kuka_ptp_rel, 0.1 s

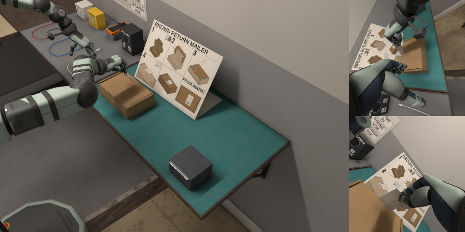R joints 88 12 79 83 36 62 -46, 659 7 1034, 53 1 -85, 85 0 53, 0, tips 13 33 104, 17 42 105, 3 42 105, -10 37 101. L joints 126 31 39 90 28 -24 -71, 561 172 1056, -10 11 -99, -64 75 15, 81, tips 12 10 103, 18 -89 104, 3 -90 105, -11 -90 102. Torso joints 817. Base. Camera 109 -967 1868, 46 53 -72, 76 -65 1

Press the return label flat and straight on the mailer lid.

R: PTP_REL {A1 -0.02, A2 -0.05, A3 -0.23, A4 -0.09, A5 -0.23, A6 -0.05, A7 0.00}
L: PTP_REL {A1 -1.18, A2 -1.91, A3 0.52, A4 -2.23, A5 -0.28, A6 -0.56, A7 0.67}
L: GRIP(80.5)
